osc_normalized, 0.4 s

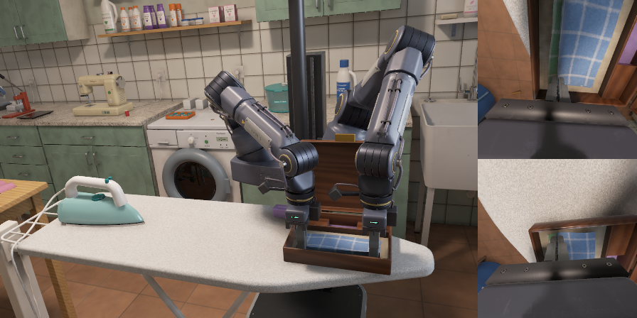R 533 115 905, -1 0 -100, -100 0 1, 2. L 531 281 907, 0 0 -100, -100 -1 0, 2. Base. Camera 1332 303 1436, -87 -36 -34, -35 93 -10

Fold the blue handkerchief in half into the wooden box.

[0.003, 0.000, 0.000, 0.000, 0.000, 0.000, 0.71, 0.010, -0.001, -0.002, 0.000, 0.000, 0.000, 0.71, 0.000, 0.000, 0.000]
